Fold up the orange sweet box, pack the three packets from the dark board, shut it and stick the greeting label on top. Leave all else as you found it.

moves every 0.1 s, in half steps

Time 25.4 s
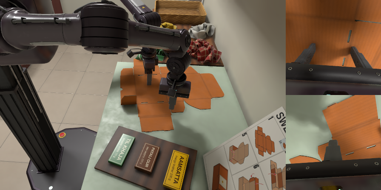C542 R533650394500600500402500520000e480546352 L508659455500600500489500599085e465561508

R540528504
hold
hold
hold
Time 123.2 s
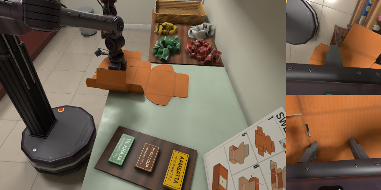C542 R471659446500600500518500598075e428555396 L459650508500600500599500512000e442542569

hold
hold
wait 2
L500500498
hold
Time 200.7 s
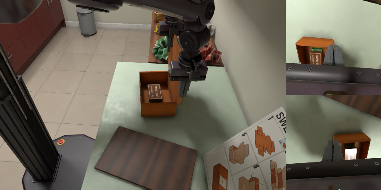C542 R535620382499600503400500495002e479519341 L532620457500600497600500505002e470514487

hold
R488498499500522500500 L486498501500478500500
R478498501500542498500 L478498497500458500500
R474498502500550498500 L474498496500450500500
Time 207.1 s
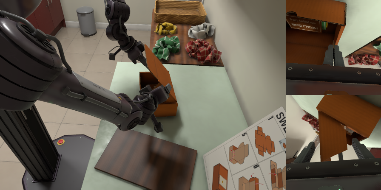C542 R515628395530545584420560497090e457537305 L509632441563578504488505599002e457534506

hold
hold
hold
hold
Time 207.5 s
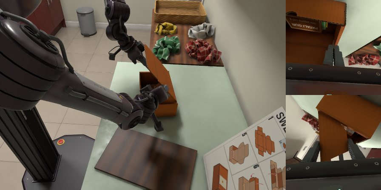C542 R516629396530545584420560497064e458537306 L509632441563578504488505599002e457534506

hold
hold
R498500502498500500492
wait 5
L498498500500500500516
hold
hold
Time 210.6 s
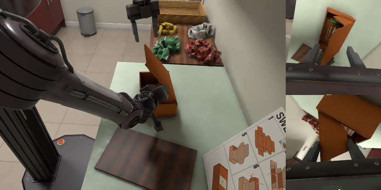C542 R516629396530545584420560497064e458537306 L504593433515598485594490532066e460506506

R498500500 L589528451495540512500
L570538458495532510500
L530546468496524506500
L501538482498514502500
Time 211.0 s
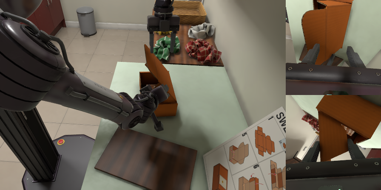C542 R516629396530545584420560497064e458537306 L519603422501598480600500506066e469510490

L494518496498506500500
R498500500500500500500
hold
hold
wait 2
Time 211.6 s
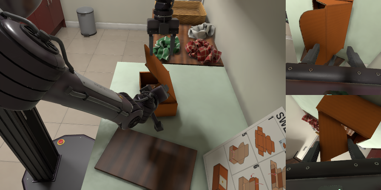C542 R516629396530545584420560497064e458537306 L518604422501598479600500505066e469511489

L498500502
hold
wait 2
L480518501
L464536500500498502500
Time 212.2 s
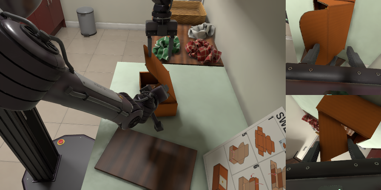C542 R516629396531545584420560497064e458537306 L516607422501598479600500505066e469512489

L462546500
L470552502e500522498
L484558503
R500496502 L496560504
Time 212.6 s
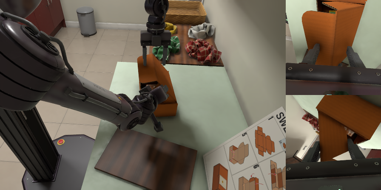C542 R516629396531544584421561497064e458538306 L512617422501598479600501506065e469517490

L506558504
L510550503
L508530504
hold
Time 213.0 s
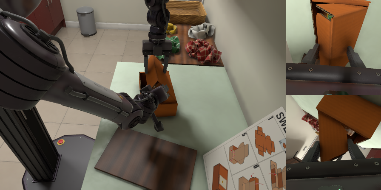C542 R516629396530545584420560497064e458537306 L514625422500598479600501505066e469522486

hold
hold
R498498502500500500520
hold
hold
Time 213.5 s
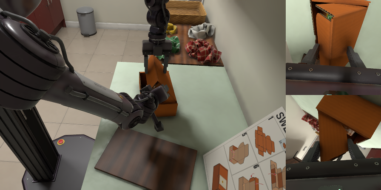C542 R516629396530545584420560497064e458537306 L514625422500598479600501505066e469522486

hold
hold
hold
R493494490
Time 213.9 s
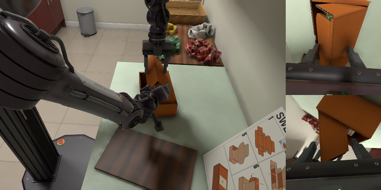C542 R516629396530545584420560497084e458537306 L514625422500598479600501505066e469522486

R488484471498498498500
R485474455e476480465
R483472453498498500500e470480462
R467480444496500496460 L496508502502498492500
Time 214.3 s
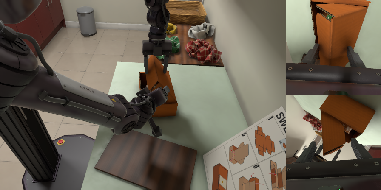C542 R513624386530546584420560495084e453533299 L514625422501598479600500506066e469523486

R442488427491510488460e430480442 L492522500501496482500
R423496416487516483460e410482437 L486532501501498476500
R415498413487516481500e405482445 L482536501502498474500
R417500413487516481460e407478455 L482538501502500474500
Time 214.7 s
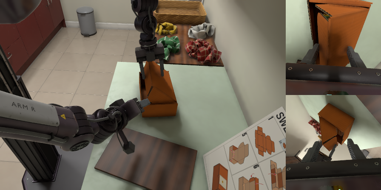C542 R496623367545549575428570497059e434528285 L512631422519596481598482507068e467525491

R419500411487518483460 L484540501500500474500
R421500412487518483500 L482538501500500494500
R421498412487518483500 L482530503498500526500
R419498413487518483500 L484524503496500542500e512508461
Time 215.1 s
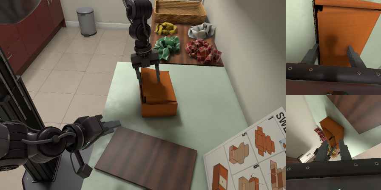C542 R478623346561549562438578499026e415521279 L508638421516597480599485507068e466530491

R419498411487518481500 L488522503496500542500
R419498409487518481500 L490516503498500532500
R420500409487518483500 L492512502499500518507
R436502402485522483500
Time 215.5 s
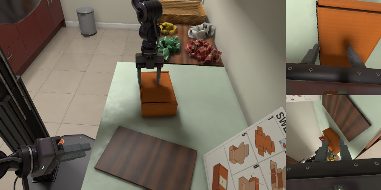C542 R461623325575546547449586498026e408517278 L507640421500598479600502507067e468531485

R459506388485528485500
R485510379487532487500e510536503 Le500504494
R509514377489534489500e506536506
R522520362487542491500e502538506
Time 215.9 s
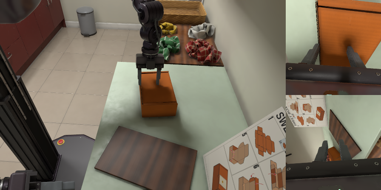C542 R459625298588543523456590500026e410523279 L507640421499598479600503507066e468531484

R524518368487542491500
R527518374487540491500 L494500502
R527516374490538493500
R520512403492530494500
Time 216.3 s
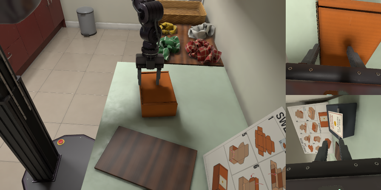C542 R465629270592538494462592503026e411530280 L507640421499598479600503507066e468531484

R509506455496516496500
hold
hold
hold
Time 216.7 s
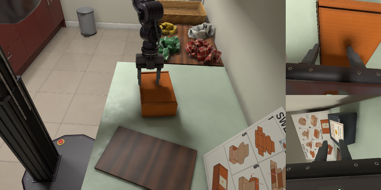C542 R465629267592537489463593504026e411532281 L507640421499598479600503507066e468531484

hold
hold
R500500504
R500500506
hold
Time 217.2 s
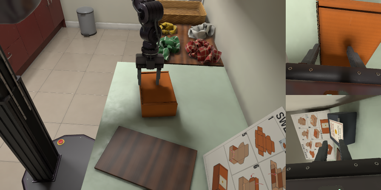C542 R466630268592537489463593504026e411532281 L507640421498598479600503507066e468531484

hold
R504508502499500490500 L498484506500494502460
R508520504499500480500e487568523 L500468508500490502460
R508524508497500478500e462578528 L504460508500488502460
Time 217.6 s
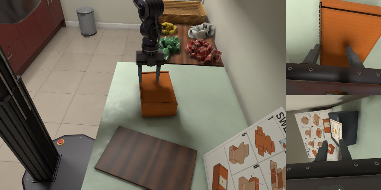C542 R468633268595529490472596504026e410540283 L507636422498598479599504512055e468530486

R502522504497500478500e446578535 L502458508500488502460
R500520498497500478500e448580543 L503462510500488502464
R504516498497502480500e463574548 L503476514500484502500
R510512499497502482500e477568551 L507488514500480504500
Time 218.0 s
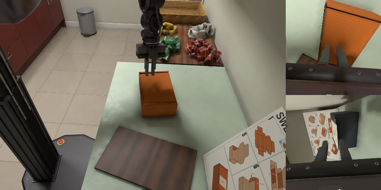C542 R469637268599513489487599501026e400557292 L508630424499598480597506523012e468526490

R514510499497500484500e485568559 L507494516502478504500
R520508501499500482500e497580578 L507496516502478504500
R516510499499502486500e516588601 L507494518500476504500
R516512499498502492500e533570592 L512492525502464506500
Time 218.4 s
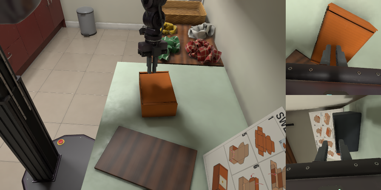C542 R473640267599502489498600501026e399574309 L510629427499598481592508538012e467527491

R524506499498502496474e533536554 L516488533502452508500
R518500497 L518488537502446508500
R508496498500500498500 L518488537502444508500
L516488535503444510500
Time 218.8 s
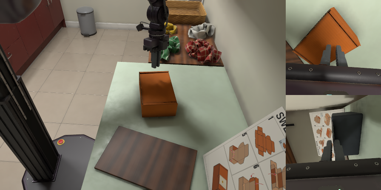C542 R476641267599500488500600500001e403578316 L515626436501599483565513575012e465528494

L518488537503444510500
L518488537504446508500
L516490535504450508500
L507494522502468506500
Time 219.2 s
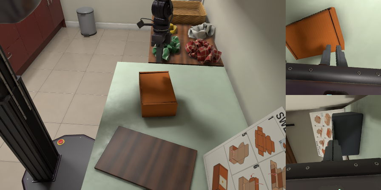C542 R476641267599500488500600500000e403578316 L519624442501599486533513593012e465529496

hold
L498498502
hold
R500496500
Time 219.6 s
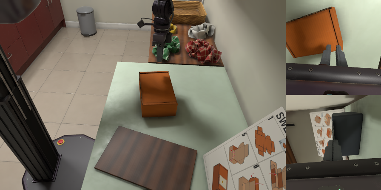C542 R476641267599500488500600500000e403578316 L519624443500599486528513595012e465529496

R504482500498500498500e486480467
R498472500e474456437 Le504494498
R492470500502500500500e478446429
R489464511e482434427
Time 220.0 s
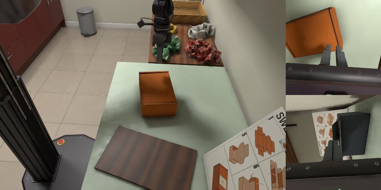C542 R476636267599499488501600500000e399571305 L519624443500599486529513595012e465528496

R487452525500498500500e482424427
R486442533e480422435
R497452556500498500500e479440457
R514476595500496500500e477472485
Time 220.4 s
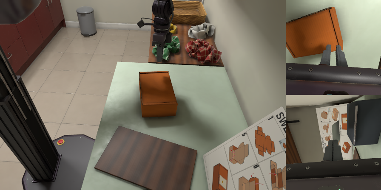C542 R475626277599501489499600500000e394555291 L519624443500599486529513595012e465528496

R525494621500494500500e470502508
R527500625500494498500e465518522
R525498625500494498500e464526528
R525498623500494500500e476530529
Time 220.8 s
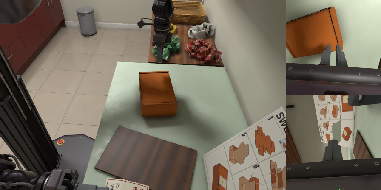C542 R481626304600500492500600500000e386557295 L520624443500599486529513595012e465528496

R525498623500494500500
R525500623500494498500
R525502623500494500500
R525500625500494500500
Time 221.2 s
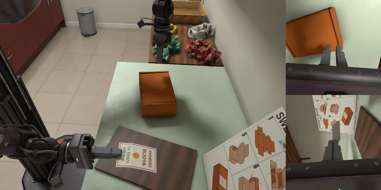C542 R486626327600500495500600500000e386565302 L520624443500599486529513595012e465528495

R523500625500494500500
R523500623500494500500
R525500623502494500500
R525500621500494500500
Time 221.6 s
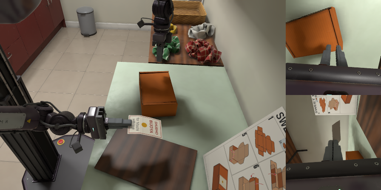C542 R493626358600500500500600500000e389575314 L519624443500599486529513595012e465528495

R525500621500494500500
R525500621500494500500e532540570
R523500623e535536576
R523500621500496500500
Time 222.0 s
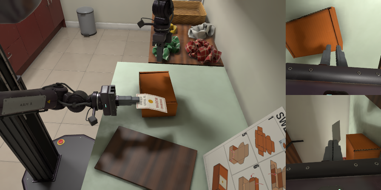C542 R499627385600500503500600500000e394584330 L520624443500599486529513595012e465528496

R523500621500494500500
R523500621500494500500
R520510601500496500500
R514528571500496500500
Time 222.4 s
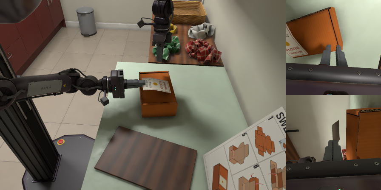C542 R504629409600499507501600500000e401588349 L520624444500599486529513595012e465528496

R506542540500498506500
R501542512501500512500
R498530498501500512500
R498512496500498508500
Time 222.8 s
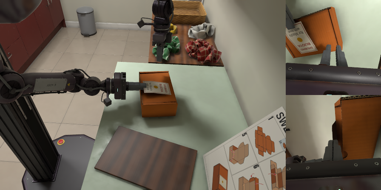C542 R505636413600506507494600500000e403588357 L520624444500599486529513595012e465528496

hold
hold
hold
hold
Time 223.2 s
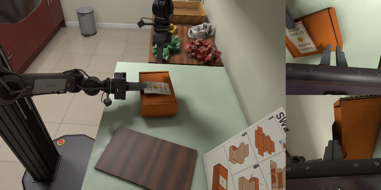C542 R505636412599507508493600500000e403588356 L520624444500599486529513595012e465528496

hold
R498498496
R498498494
hold
hold
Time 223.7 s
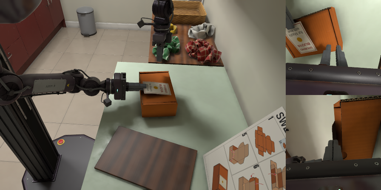C542 R505636412599507508493600500000e402588355 L519624444500599486529513595012e465528496

hold
L509512453506490500500
L521524407512480497500
L523528386514476497500
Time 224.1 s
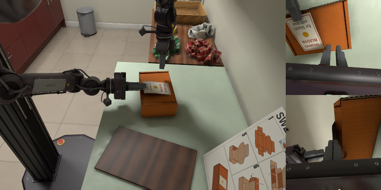C542 R504636413599507508493600499000e402588355 L522627434502599490522509597012e468531485

L522528393514478499500
L515536415512482499500
L510542439510486497500
L504540470e476520393
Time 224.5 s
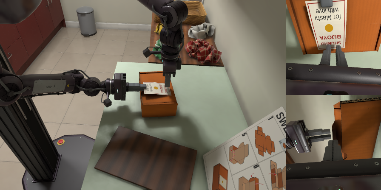C542 R505636411599507508493600500000e402588355 L527637414502600500507500600012e468536453

L500532492502498498500e478516431
L498524504e479518453
R498500502500500500514 L496518502e482516465
L496510502e489510479
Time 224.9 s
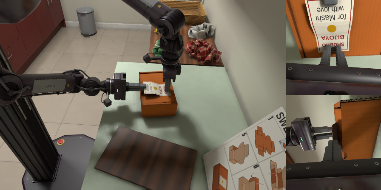C542 R505637412599507508493600500000e403588355 L527641414503600500507499600012e464539442

Le491510490
hold
hold
hold
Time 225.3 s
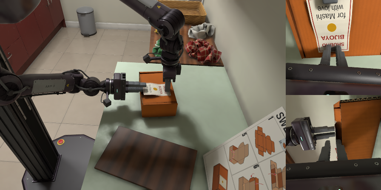C542 R504636412599507508493600500014e403588355 L527641414503600500507499600012e464540441

R498498502
R482498501
R462498498
R450500497
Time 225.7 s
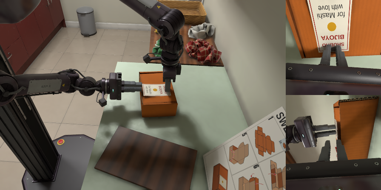C542 R500636412599507508493600500014e400588354 L527641414503600500507499600012e464540441

R450500497
R468498498
R488498499
hold
